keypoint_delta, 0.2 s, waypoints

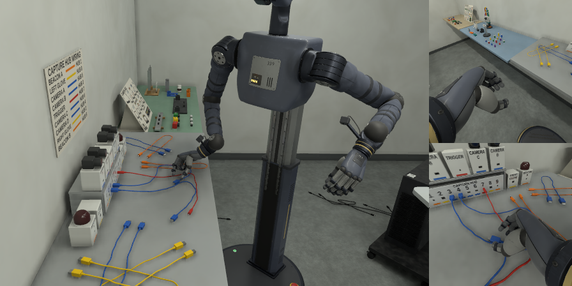R -126 738 1333, -35 79 -50, -82 0 57, 17, tips 15 24 124, 15 70 125, 6 43 74, -10 40 66, -22 39 60. L 390 534 949, -49 85 17, 33 0 94, 30, tips 15 -24 124, 21 -69 125, 4 -69 125, -12 -70 122, -27 -72 109. Base. Camera 776, 2 40 92, 100 -5 0

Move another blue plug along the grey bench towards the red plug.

R496513493495500503503500499t500500500i500500500m500500500r500499499l500500500 L500500500t500500500i500500500m500500500r500500500l500500500 B500500500
